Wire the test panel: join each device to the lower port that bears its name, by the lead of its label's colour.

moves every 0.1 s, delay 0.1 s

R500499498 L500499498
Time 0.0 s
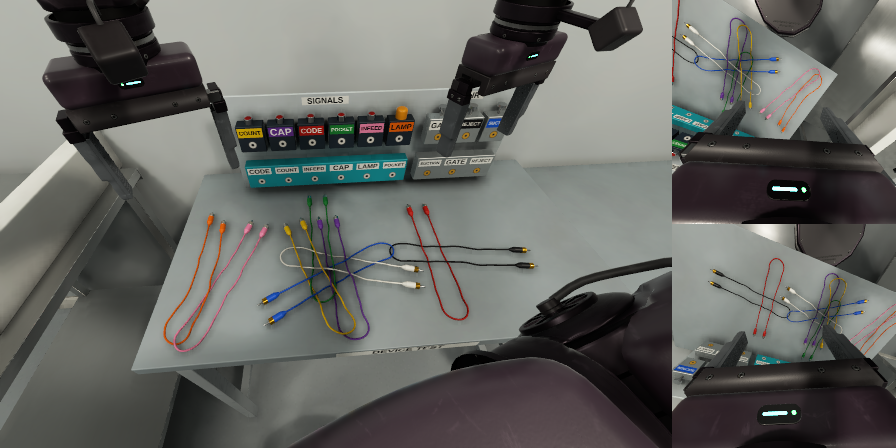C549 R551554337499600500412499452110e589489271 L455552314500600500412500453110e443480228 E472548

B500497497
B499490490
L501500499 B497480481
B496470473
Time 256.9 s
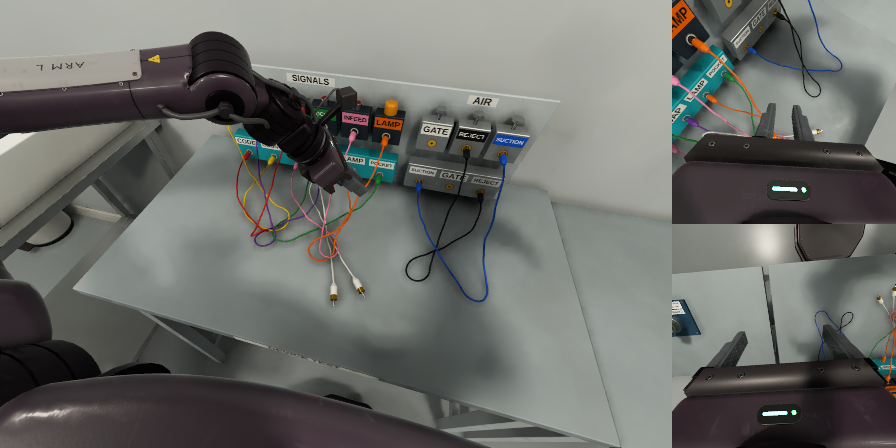C553 R612552276499600500403499524110e595488202 L511594341562578512519501402023e399532301 E514552

L488509478499518501500
L489509481499518500500
L490510484500518500500
L490511486500517500500
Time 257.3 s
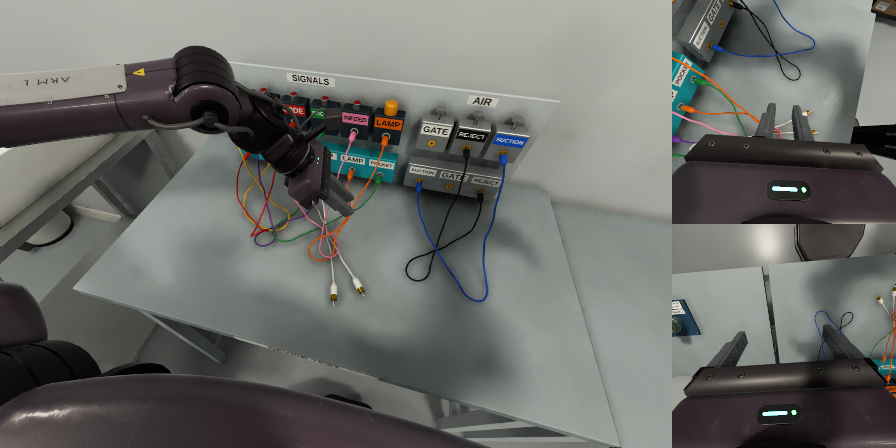C553 R612552277499600500403499524110e595488202 L507598333562578495491500400023e397534299 E514552

L490512487499518500510
L491513488499518500500e507496506
L492513490500518500500
L492513491500518500500
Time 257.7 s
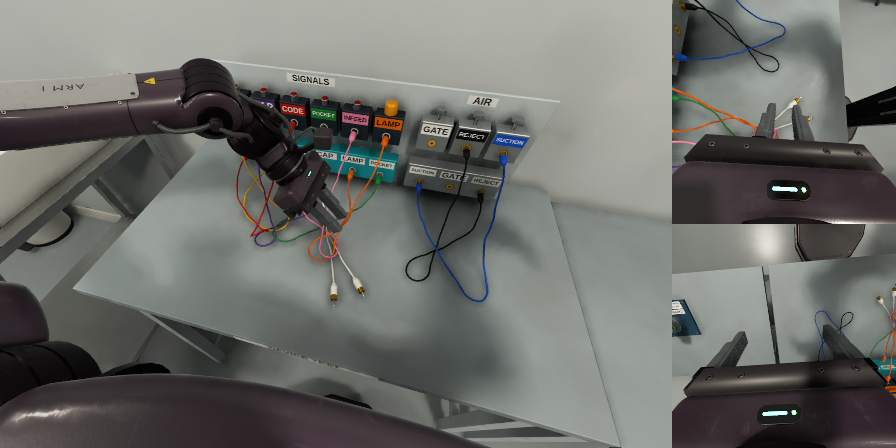C553 R612552277499600500403499524110e596488202 L503604327558578477464500407023e399533301 E514552

L492514492500517500500
L493514493500518499500
L493514494500518499500
L493515495500518500500
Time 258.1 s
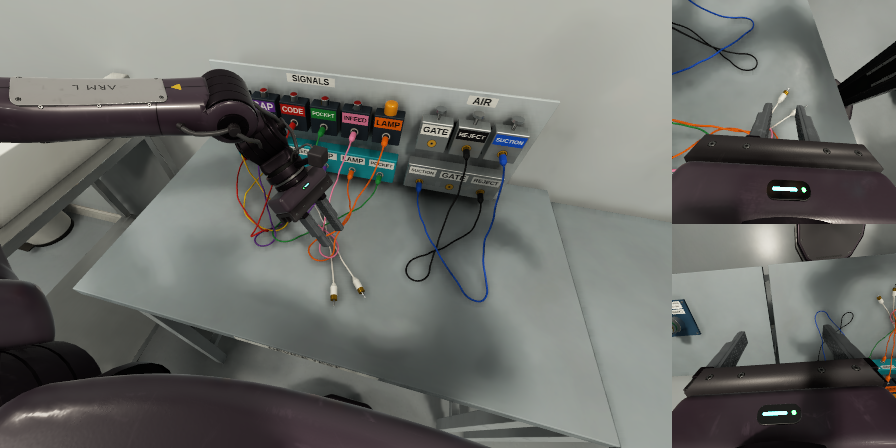C553 R612552276499600500403499524110e596488202 L499610324551577462440500420033e405532306 E514552

L494515495500518500500
L494515494499517500500
L493516494499517500500
L493519495500517499500
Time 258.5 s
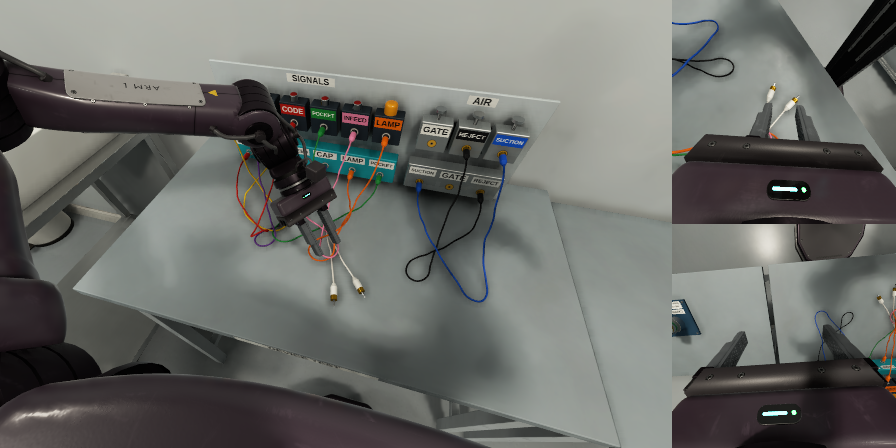C553 R612552276499600500403499524110e595488202 L497616323540577450423500437033e413530310 E514552

L494523495500516499500
L496524496500510500500
L498521498501504500500
L498512499
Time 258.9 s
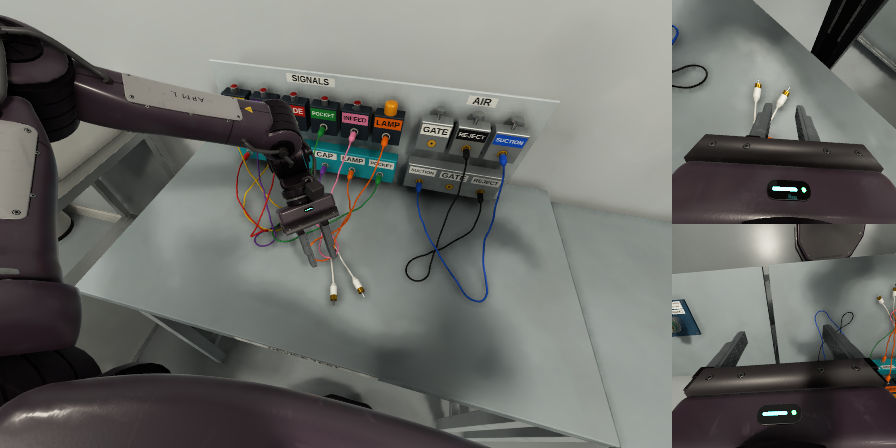C553 R612553276499600500403499524110e595488202 L495627321529576442410500456033e424532315 E514552

hold
L499499499500500500500
L500499499
hold
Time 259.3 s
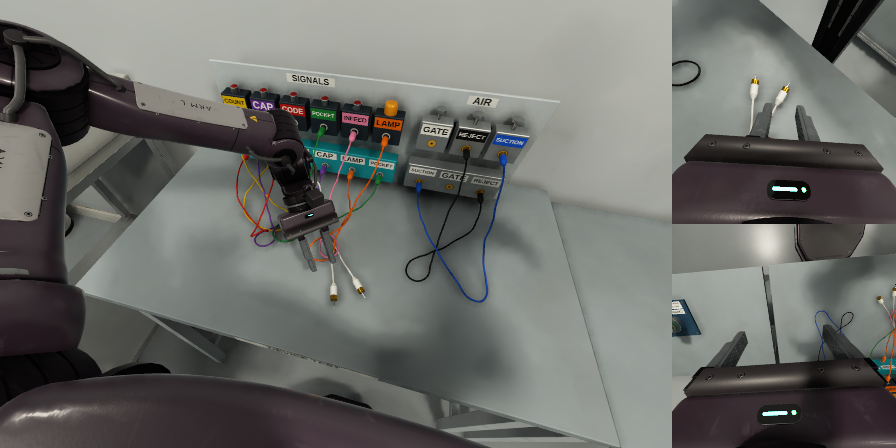C553 R612552276499600500403499524110e595488202 L494629321528576442410500456033e424532315 E514552

hold
hold
L502506494
L505514488
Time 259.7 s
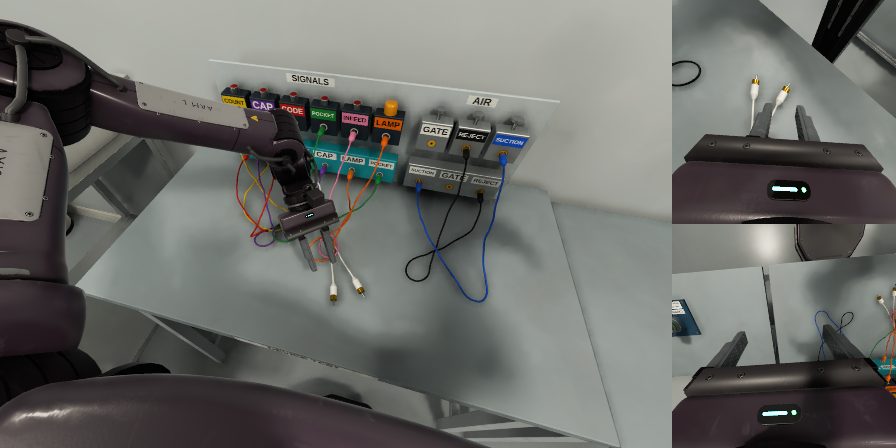C553 R612552276499600500403499524110e595488202 L495630321528577442410500456033e424533316 E514552

L508519484
L509521484
L507518485
L505514488
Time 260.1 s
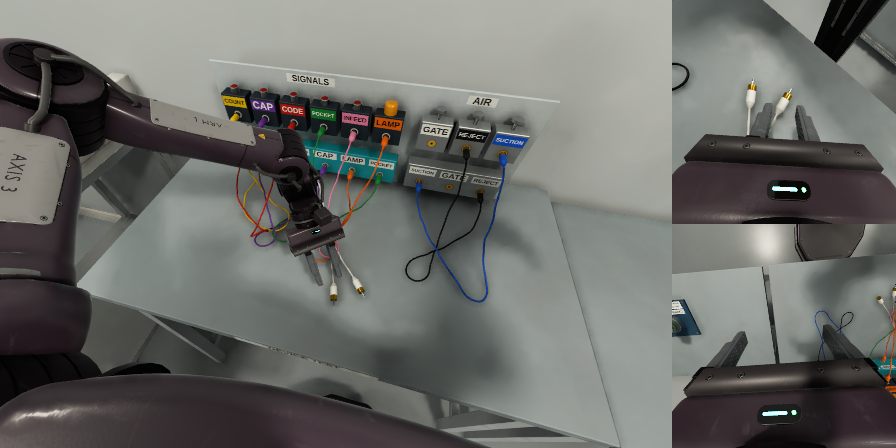C553 R612552276499600500403499524110e595488202 L498637315528576442410500456033e426538317 E514552

L504511491
L502509492
L501505495
hold
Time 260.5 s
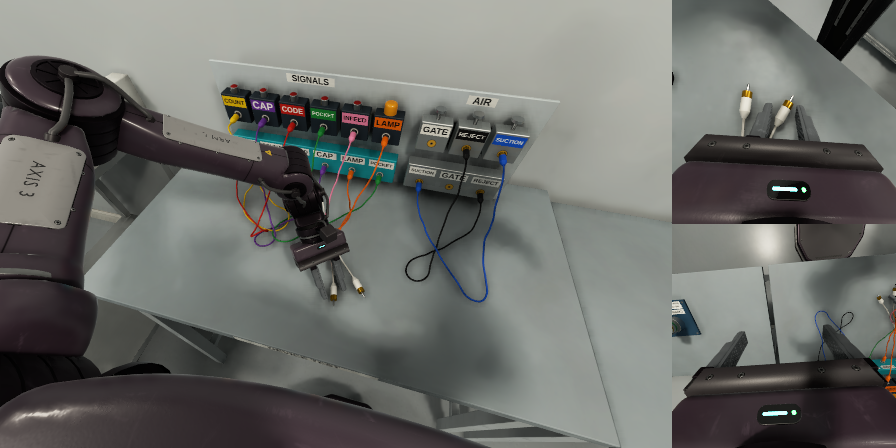C553 R612552276499600500403499524110e595488202 L500643311528576442410500456033e427541318 E514552

L500500499500501500467
hold
hold
hold
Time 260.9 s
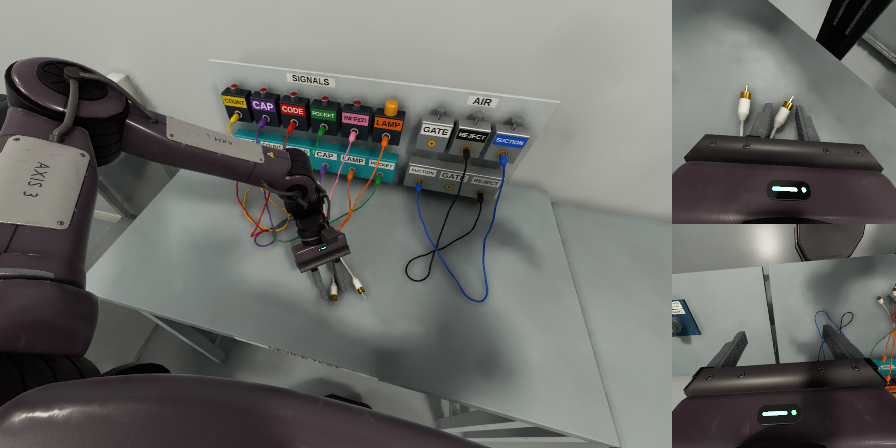C553 R612552276499600500403499524110e595488202 L500643311528576442410500457033e427541318 E514552

hold
hold
hold
hold
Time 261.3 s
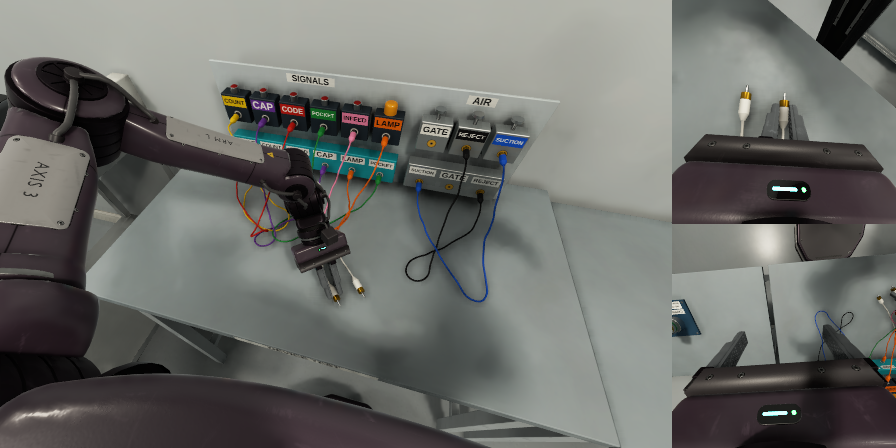C553 R612553276499600500403499524110e595488202 L500643311528576442410500457013e427541318 E514552

hold
hold
L498495501500496500500
L498489502500491500500
L497483503500487500500
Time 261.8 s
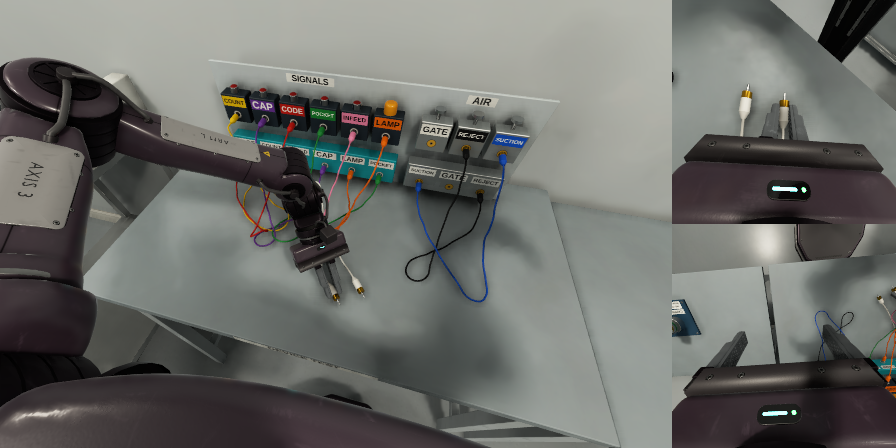C553 R612553276499600500403499524110e595488202 L500641311531576444413500451012e423541317 E514552

L496479504500484500500
L497478505500482500500
L498478506500482500500
L499479507500482499500
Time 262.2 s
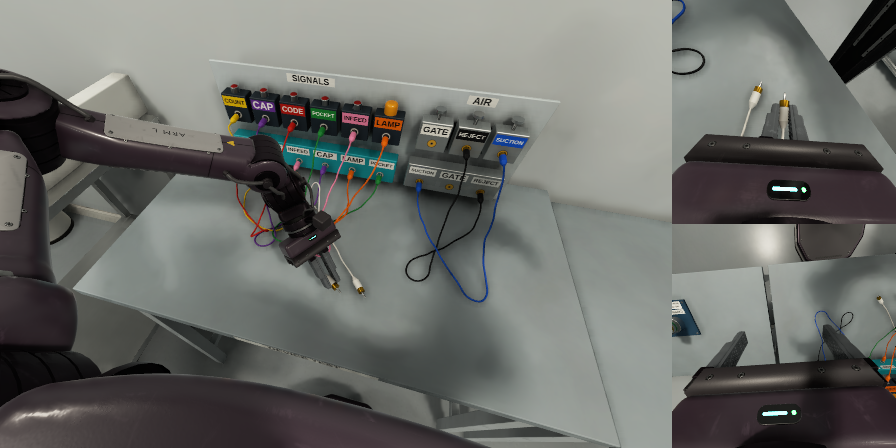C553 R612552276499600500403499524110e596488202 L499632314545577454428500430012e410540310 E514552

L501480508500482500500
L503481509500482500500e483497487
L505482510500482500500e484498488
L506484510500483500500e487501490
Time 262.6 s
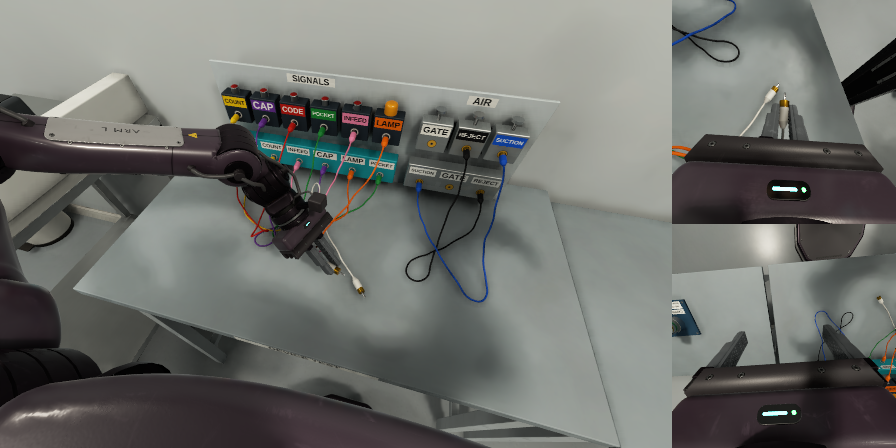C553 R612552276499600500403499524110e595488202 L501623318556577468451500413012e400540304 E514552

L508484511500483500500
L511485513500482500500
L512487515500482500500
L514489515501482499500
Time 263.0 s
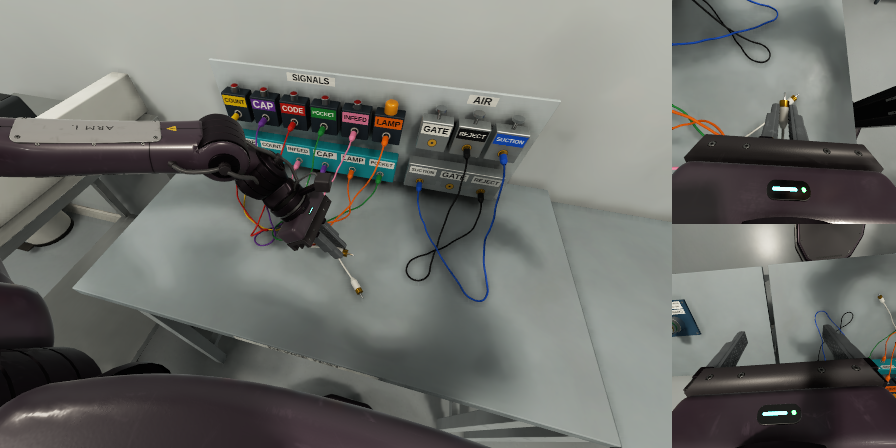C553 R612552277499600500403499524110e595488202 L505617325562577484476500403012e397540301 E514552

L516489516501482500500
L516490516500482500500
L517489516500482500500
L517489516500482500500
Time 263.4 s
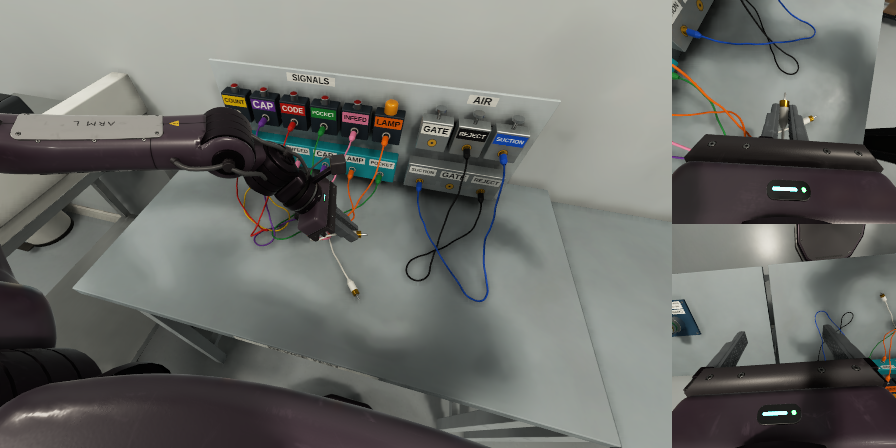C553 R612552277499600500403499524110e595488202 L511613331564577500501500400012e399540302 E514552

L516489516500482500500
L516489517501482499500e515492510
L516489517501482500500
L516489516500482500500
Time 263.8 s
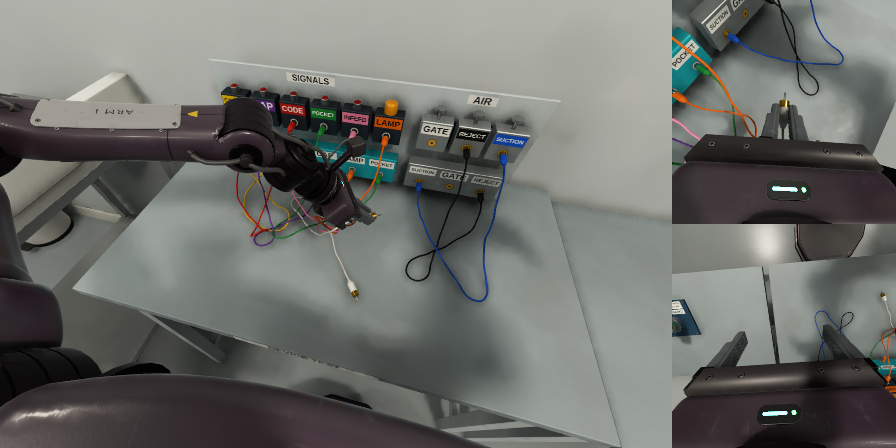C553 R612552276499600500403499524110e595488202 L520608340561576520531500405012e407537308 E514552

L516490516500482500500
L516489517500482500500
L516489516500482500500
L515489516500482500500
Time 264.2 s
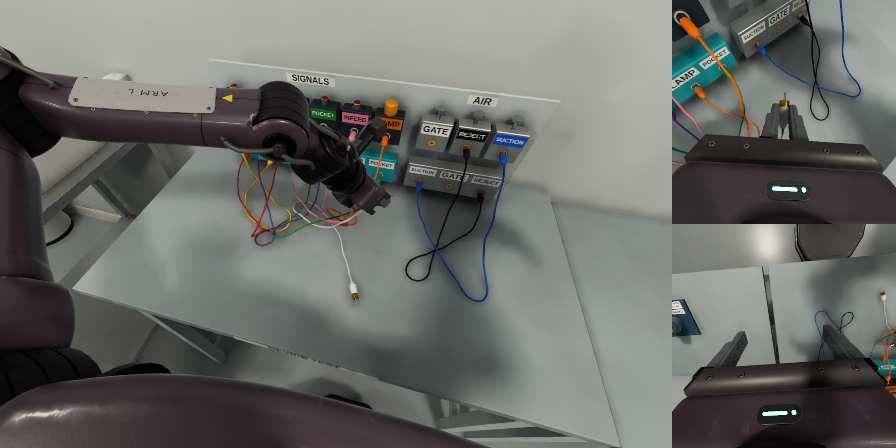C553 R612552276499600500403499524110e595488202 L526604347555577534553500415012e414534312 E514552

L515489516500482500500
L516489516501481500500
L516489516501481500500
L516489516500482500500
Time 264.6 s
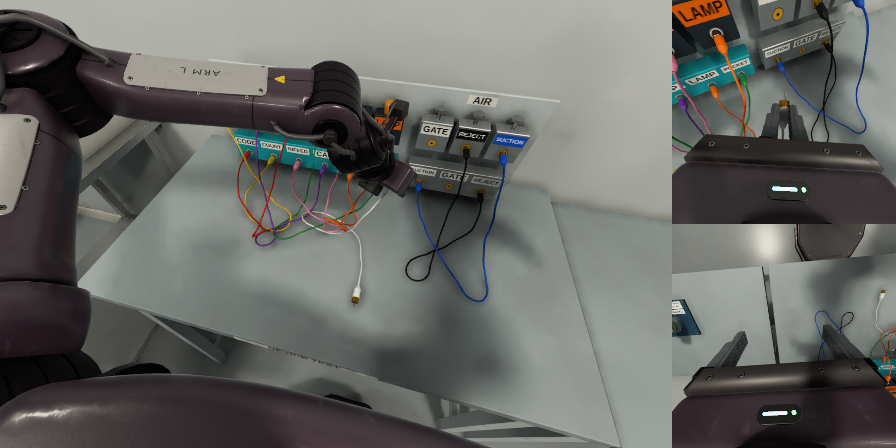C553 R612552276499600500403499524110e595488202 L535599356541576550577500437012e433530317 E514552

L515490516500482500500
L515489516500482500500e543492500
L516490517500482500500e545494498
L521496521500483500500e549500496
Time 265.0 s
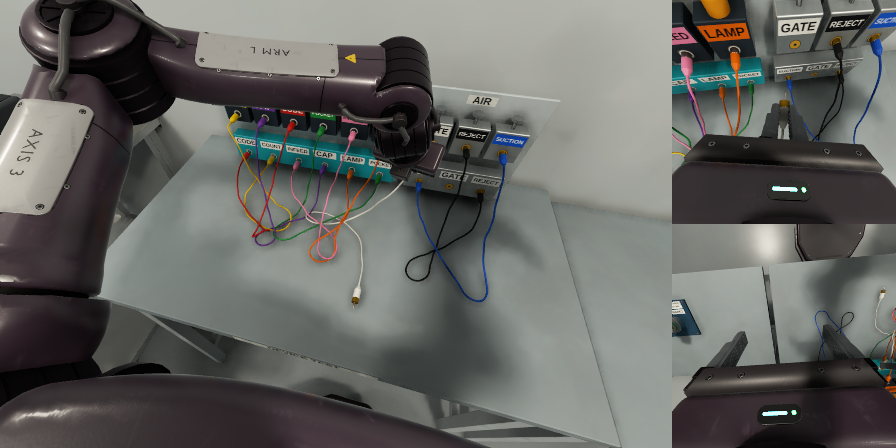C553 R612552276499600500403499524110e595488202 L542595364526577559592500460012e452527318 E514552

L525504525500486500500
L524511525501492500500
L520514523
L512511521
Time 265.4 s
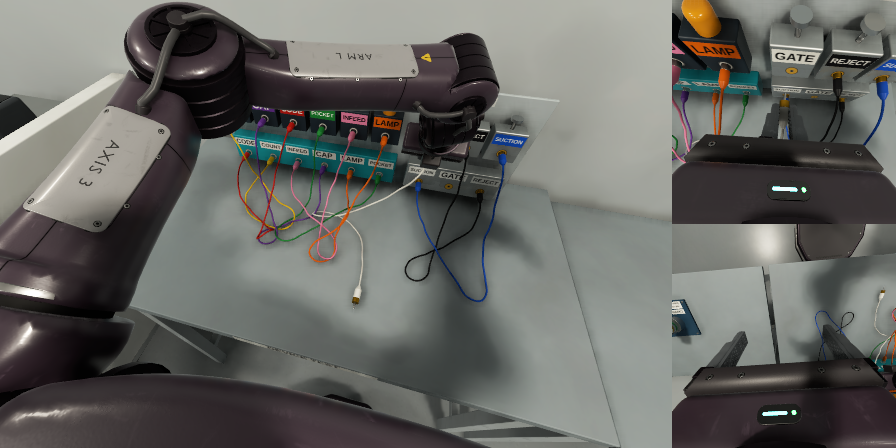C553 R611552276499600500403499524110e594488202 L553599375517577562596500474012e470531315 E514552

L506506517
L502502509
hold
L499499499500500500500
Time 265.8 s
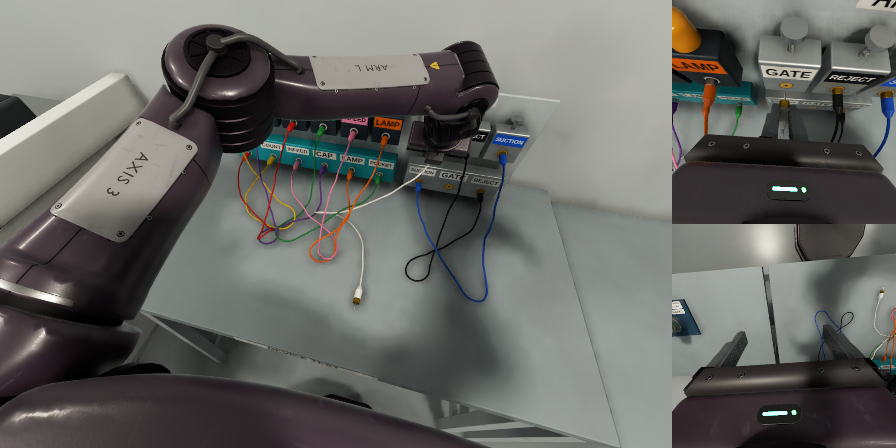C553 R611552276499600500403499524110e595488202 L555601380517576562596500473012e473533315 E514552

hold
hold
L499500503500499500500
L500500506
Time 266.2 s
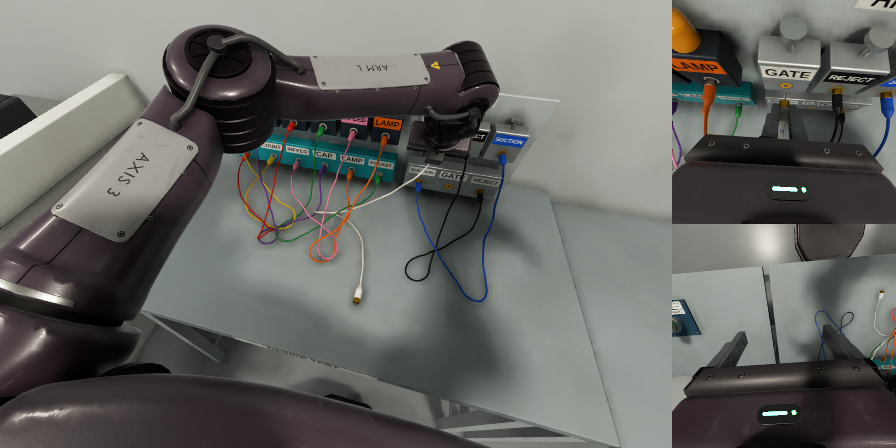C553 R611552276499600500403499524110e595488202 L555601380517577562597500474012e474534315 E514552

L501499506
L501499505
L500499504
L500499503
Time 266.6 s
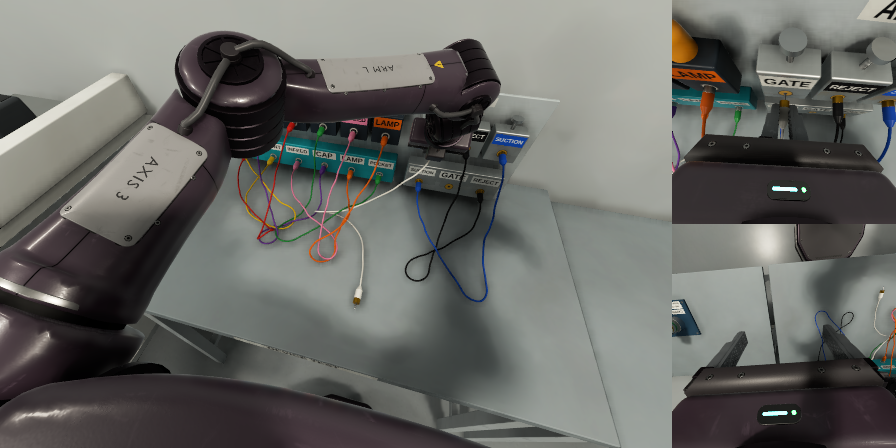C553 R611552276499600500403499524110e595488202 L556601383517577562597500474012e476534314 E514552

hold
hold
hold
hold
L499500504
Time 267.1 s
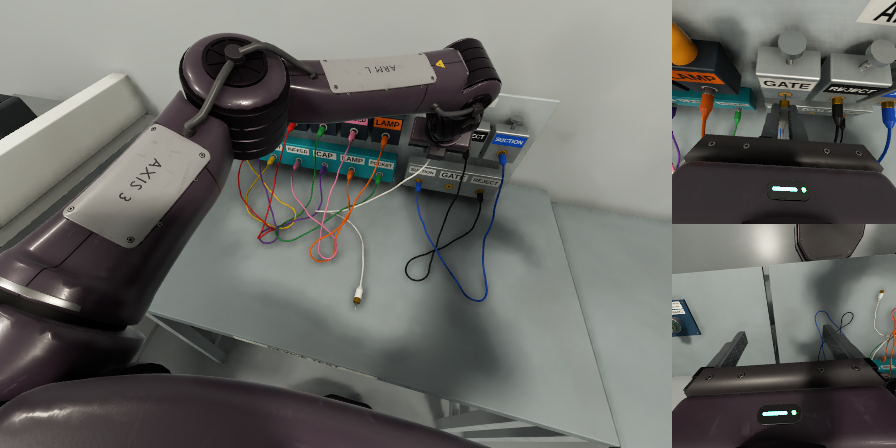C553 R611552277499600500403499524110e595488202 L556601383516577562597500474012e477535314 E514552

L500500506
L501500509
L502500513
L503500516
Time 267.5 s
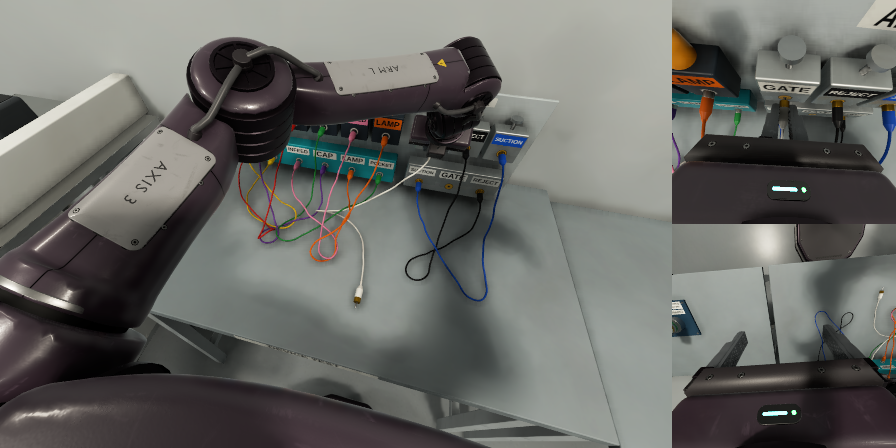C552 R612552277499600501403499524110e595488203 L557601386516578561597501474012e479536314 E514552

L504500521
R501501503 L504500521
L502500517
L500501507
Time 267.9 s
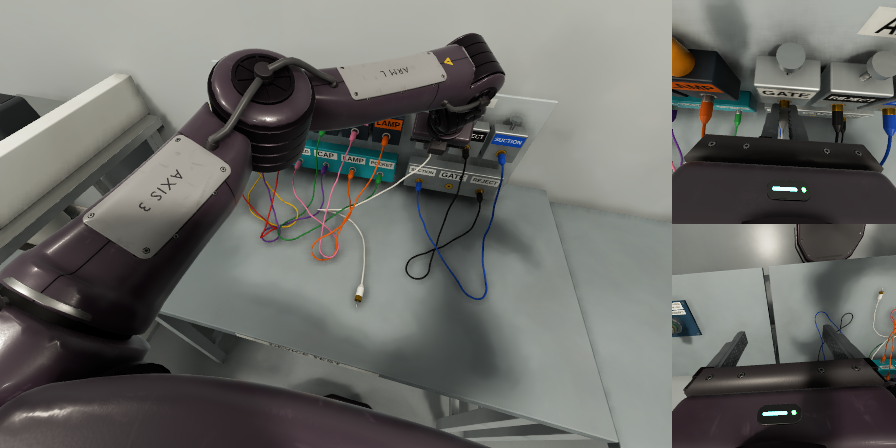C552 R612552277499600501403499524110e596488205 L558601388515578560597501474012e483537314 E514552

L498501498
L497500497
L498500497
hold
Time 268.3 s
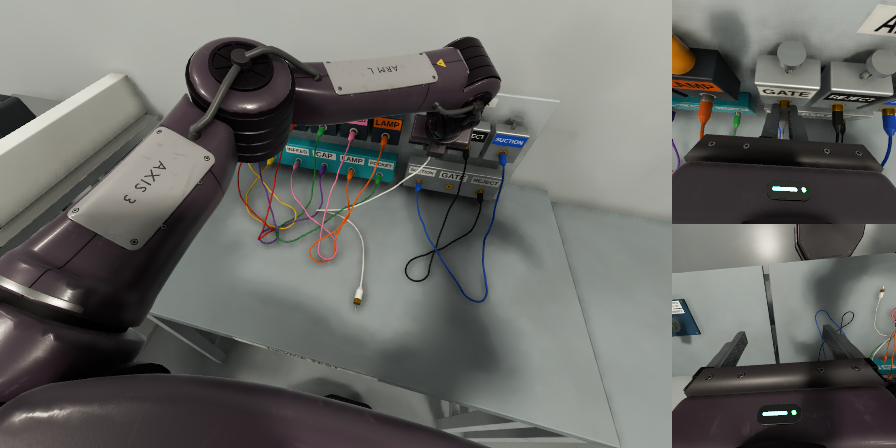C553 R612553277499600500403499524110e595488202 L557601385517576562597500474012e477535313 E514552

hold
L498500497499500500511
hold
hold
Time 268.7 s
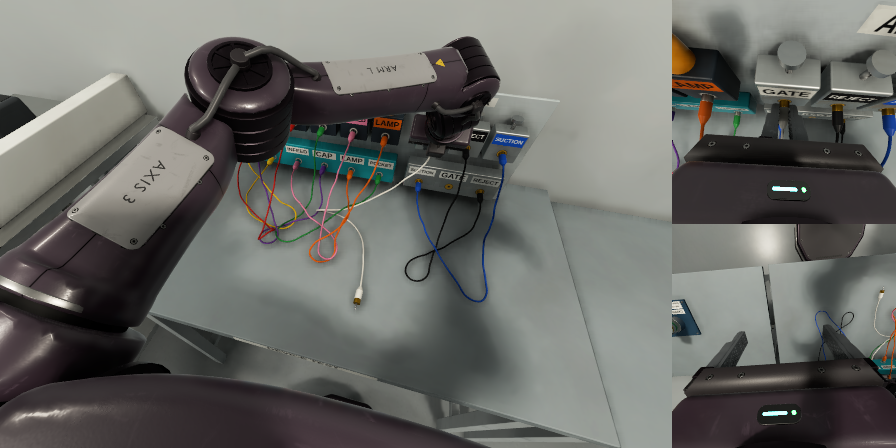C553 R611552276499600500403499524110e595488202 L557601385517576562597500474012e477535313 E514552

hold
hold
hold
L498497499
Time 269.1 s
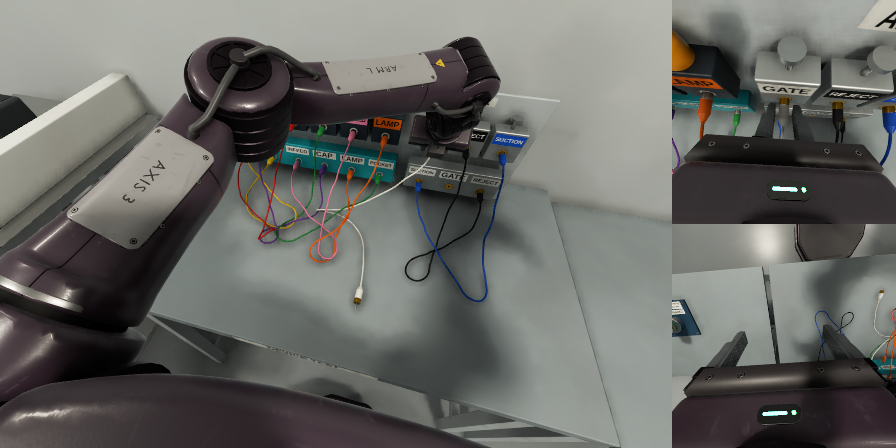C553 R611552276499600500403499524110e595488202 L557601385517577562597500474023e477535314 E514552

L496490492
L494481483500501500500
L490476474501506500500
L487476467500511499500
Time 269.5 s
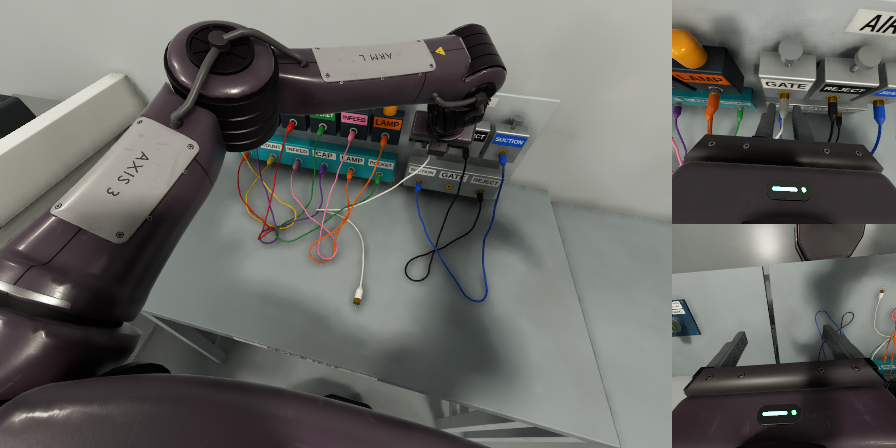C553 R611552276499600500403499524110e594488202 L555594378519576562595500470023e470530315 E514552

L485481466500515500500
L486487469500518500500e462488504
L488493471499519500500e463491502
L488495473499519500500e465497502
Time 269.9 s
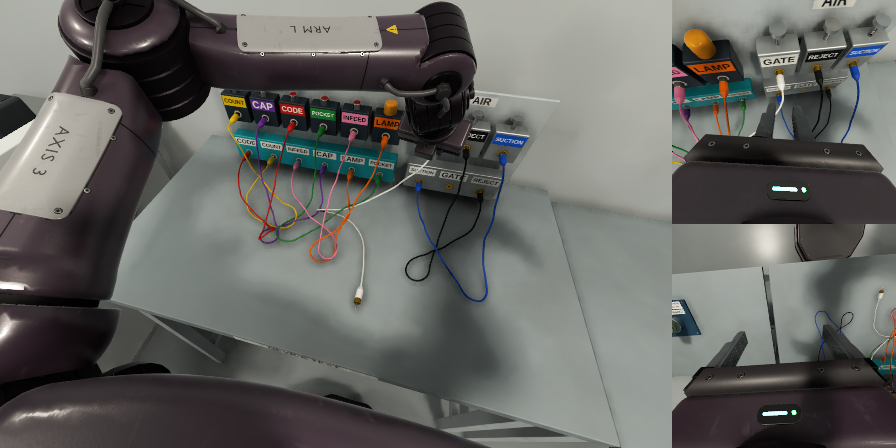C553 R612552276499600500403499524110e595488202 L550588365534576555585500447023e453524317 E514552

L488497475500519500500
L488499477500518500500
L488502479500518500500
L489504480499519500500
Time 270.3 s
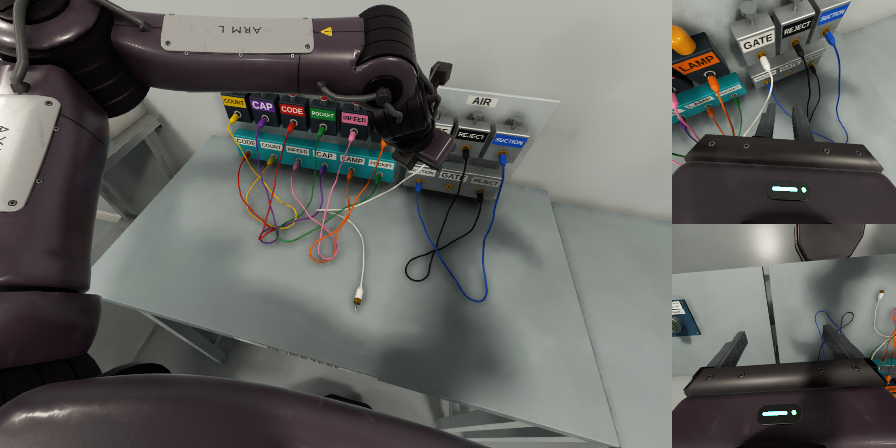C553 R612553276499600500403499524110e595488202 L545588355548576543567500426023e438525317 E514552

L489506482499519501500
L488506483500518501500
L488506482500518500500
L489507482500519500500
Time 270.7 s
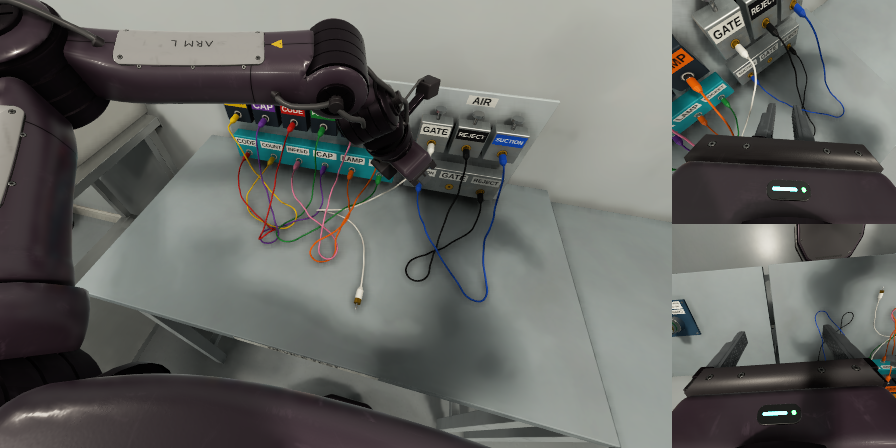C553 R612553276499600500403499524110e595488202 L540591347557577528543501410023e427529315 E514552

L489507483500519500500
L489507484499518500500
L489507483499518501500
L488507483500519501500e490500496
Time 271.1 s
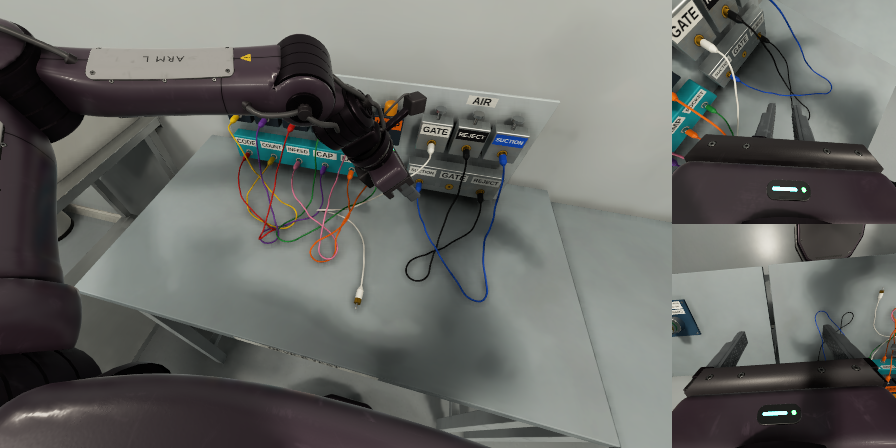C553 R612552276499600500403499524110e595488202 L536594340562578510516500401023e420532314 E514552

L489507483500519500500
L489506483500518500500
L489507483500518501500
L489507484500518501500
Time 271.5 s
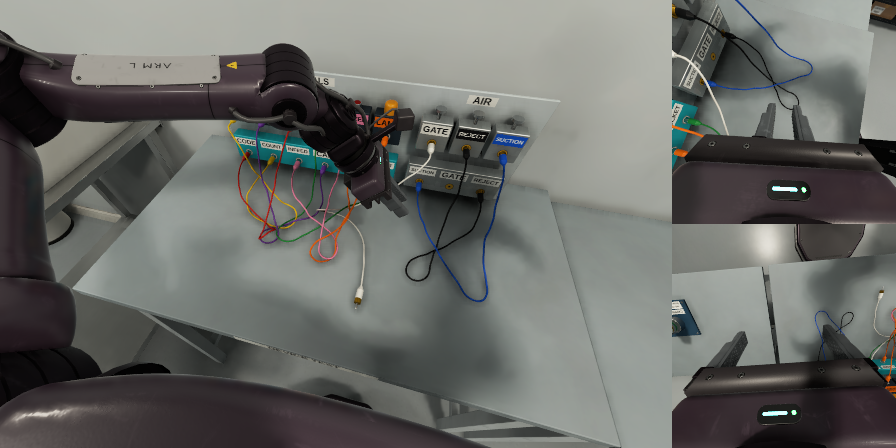C553 R612552276499600500403499524110e595488202 L531598332562578492487501401023e417532312 E514552

L489508485500518500500
L489509486499518500500
L489509487499519500500
L489510489500519500510
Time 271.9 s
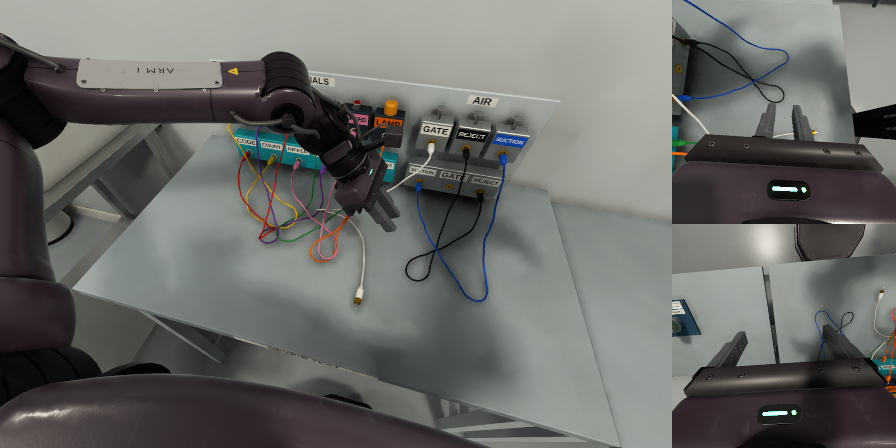C553 R612552276499600500403499524110e595488202 L527602326557578475459500409023e418532313 E514552

L489510490500518500500
L489511491500518500500
L489512492500518500500
L488513493500518500500
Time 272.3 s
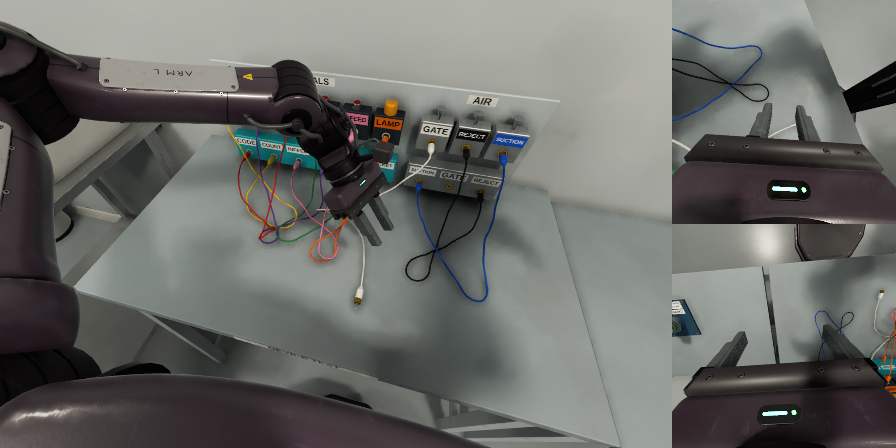C553 R612552276499600500403499524110e595488202 L522607323548578460435500424033e422531314 E514552

L488514495499518500500
L489514496499519500500
L489514496500519500500
L489515496500518500500
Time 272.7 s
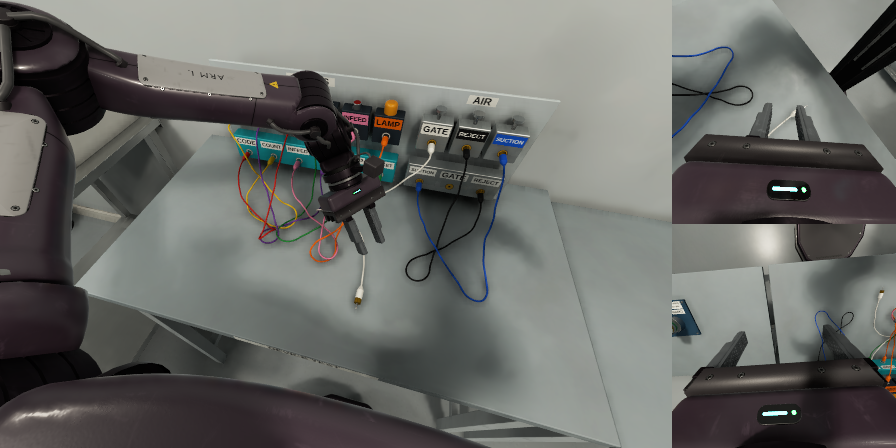C553 R612552276499600500403499524110e595488202 L518613321536577448418500442033e428529316 E514552

L489515497500518499500
L489515497499518499500
L489518497499518500500
L490521498500516500500
